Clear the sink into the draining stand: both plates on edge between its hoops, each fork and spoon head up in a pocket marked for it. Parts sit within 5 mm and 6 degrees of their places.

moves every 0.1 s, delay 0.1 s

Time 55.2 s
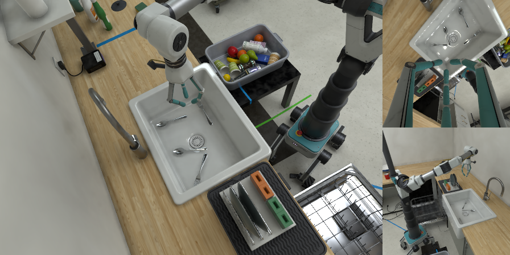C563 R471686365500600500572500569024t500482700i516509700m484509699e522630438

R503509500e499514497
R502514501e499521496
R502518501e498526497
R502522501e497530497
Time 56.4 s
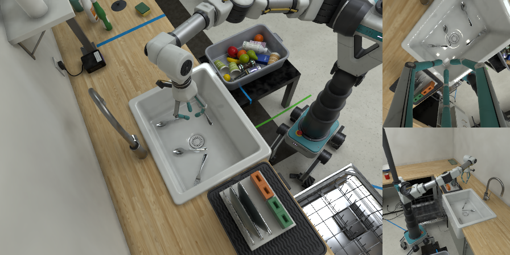C563 R471711365500600500572500569024t500482700i516509700m484509699e519655439

R502529501501500500500e494534499
R502526500e495532499
R502524500e495529498
R502525500e494530500
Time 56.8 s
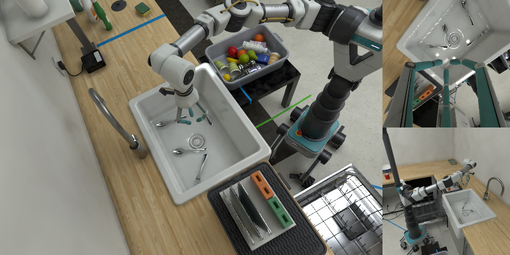C563 R471721365500600500572499569024t500482700i516509700m484509699e517666439

R502525500e493531500
R502526500e493531501
R501526500e493531500
R502528500e492532501
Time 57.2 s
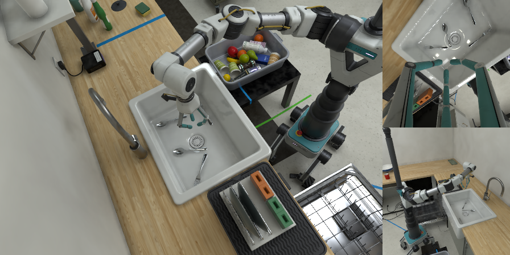C563 R470730365500600501572499569024t500482700i516509700m484509699e515675440

R502528500e491534501
R502528500500500499500e491534501
R502528500e490534500
R502524500e491530500
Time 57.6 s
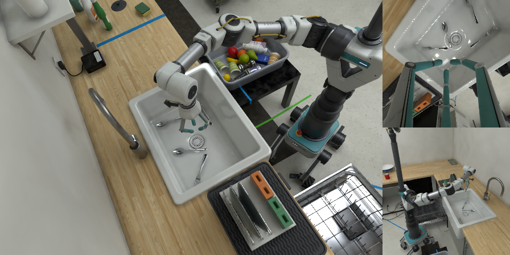C563 R471740365501600501572499569024t500482700i516509700m484509699e512686441

R502520500e492526500
R502518500e493525500
R502522500e491529500
R501526500e489534501
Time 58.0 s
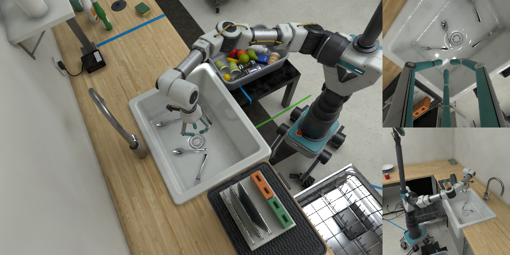C563 R471747364501600500572499569024t500482700i516509700m484509699e510695442

R501527500e488535502
R502526501e488535502
R503526501e487536501
R502526501e487538501
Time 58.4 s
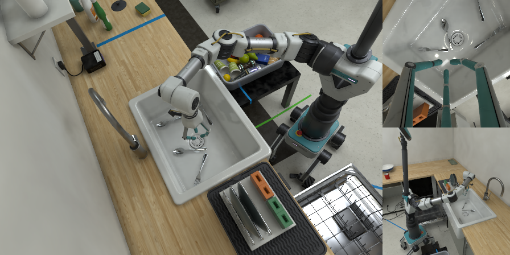C563 R471757365501600500572499569024t500482700i516509700m484509699e506706443

R502525500e487538500
R502521500e488536500
R503517501e488534499
R502512501500500501500e490528498
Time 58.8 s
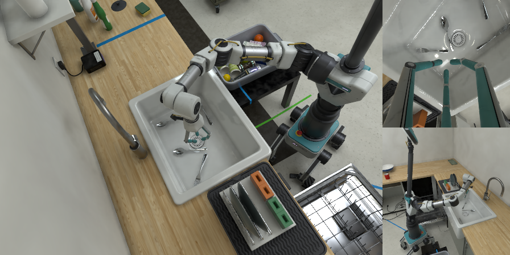C563 R471766365501600500572499569024t500482700i516509700m484509699e502718444

R502507501e493522499
R503501501e496514499
hold
R502500501500500500500
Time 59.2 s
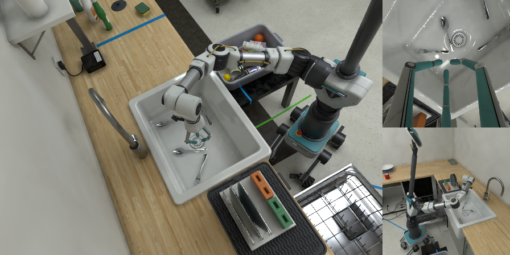C563 R471768365500600500572500569024t500482700i516509700m484509699e499725445

hold
hold
R502503498500503500500
R501509495500507499500
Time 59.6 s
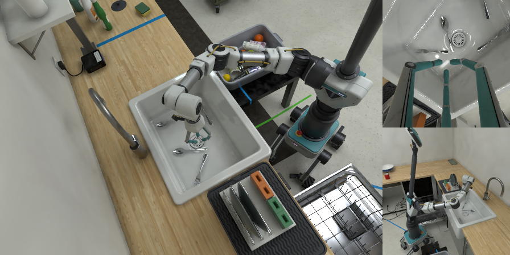C563 R471768365500600500572500569024t500482700i516509700m484509699e499726445

R500517491500514499500
R498525487499521499500
R497533483499528499500
R497540480499534499500
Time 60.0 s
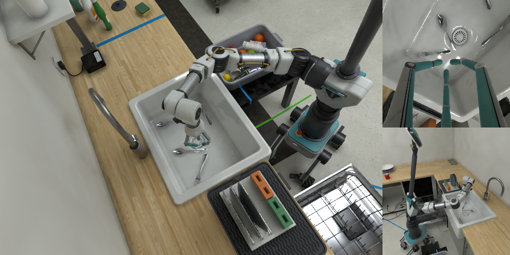C563 R470775362501600499583500555024t500482700i516509700m484509699e498728443

R497544477499538498500
R497547476499540498500
R496546477499539498500
R496544478499537498500
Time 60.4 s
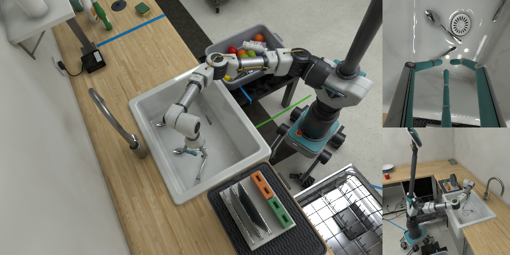C563 R469790354503600498599498514024t500482700i516509700m484509699e497734439

R497538480499533498500
R498532484500528498500
R499522489500520499500
R500514493500513500500
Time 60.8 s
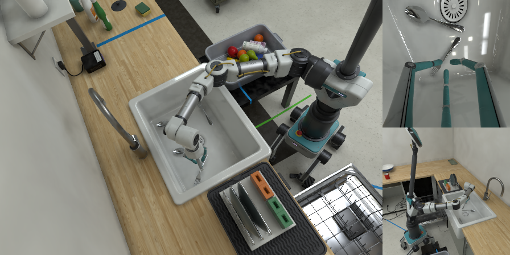C563 R467803347504600496597495476024t500482700i516509700m484509699e497740434

R501506497
R501502499
hold
hold
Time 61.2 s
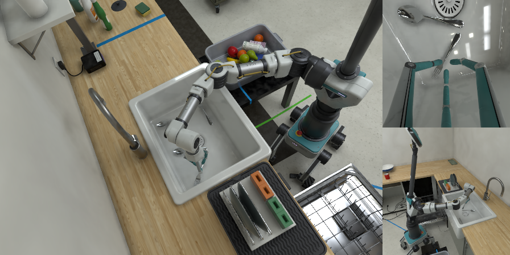C563 R467806346504600496595495468024t500482700i516509700m484509699e497742432

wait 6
R502507500499499500500
R502515499499497500500
R503523499
R503523498500497500500
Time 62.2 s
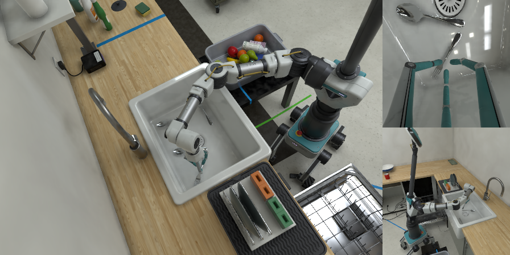C563 R467810346504600495595495470024t500482700i516509700m484509699e497744433

R503520499
R503516499
R502513500
R502511500
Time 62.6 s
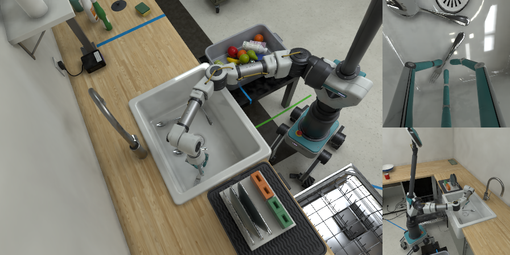C563 R468816345504600495596495472024t500482700i516509700m484509699e496747433

R502507500
R502503500
hold
hold
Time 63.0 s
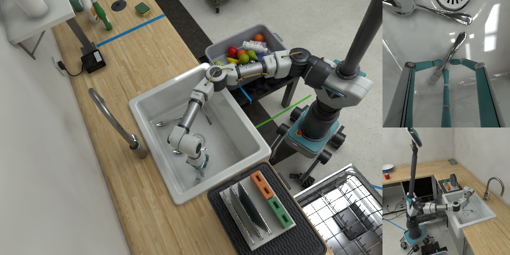C563 R468820345504600495596495472024t500482700i516509700m484509699e496748433

hold
R501499500t500506500i495497500m504498500
R501499500500499500500
Rt500506500i495497500m504498500
Ri495497499m504498500
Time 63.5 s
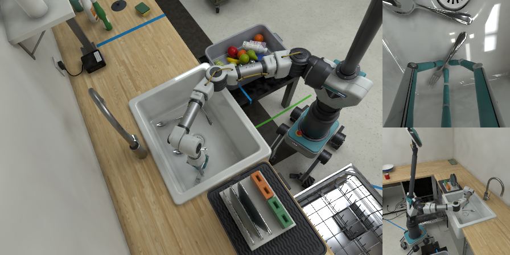C563 R468820345504600495596494472015t500487700i512507700m488507699e496748433

Rt500501499i495497499m504498500
Ri495496499m504497500
Ri496496500m504497500
Ri496496500m504497500
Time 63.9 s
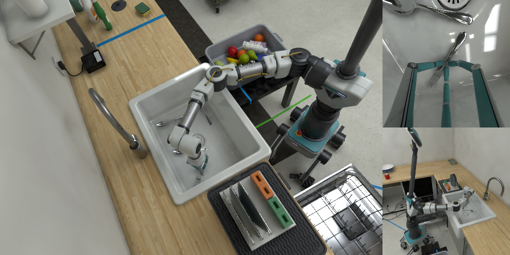C563 R468820345504600495596494473009t500487700i507505700m492505699e496748433

Rt500501500i495496500m504497500
Ri498498499m501499500
Rt500512496i487491493m513492494
Rt500522491i475484485m525485486
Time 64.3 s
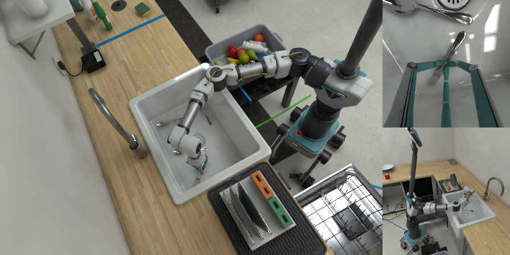C563 R468820345504600495596494473006t500486700i505504700m494504700e496748433

Rt500528487i467480480m533481480
Rt500527488
hold
hold
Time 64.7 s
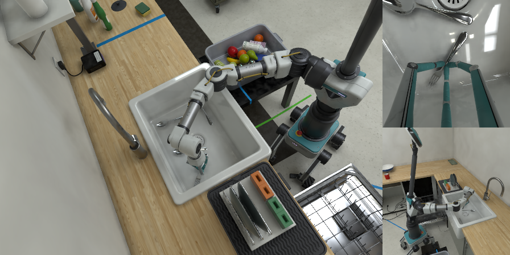C563 R468820345504600495596494473001t500489698i503504699m496503699e496748433

R501493500
R501485501e501493497
R501471502
R501459505
R500445511
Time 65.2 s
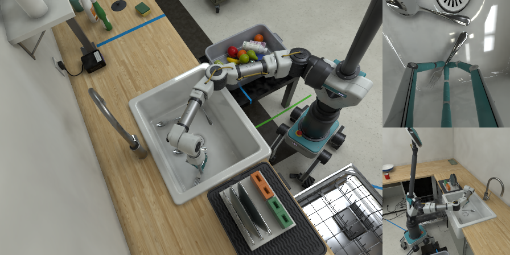C563 R468814345504600495596494473001t500489698i503504699m496503699e497746433

R500435516
R501425518499499500500
R503420516497498499500
R508418508491495499500
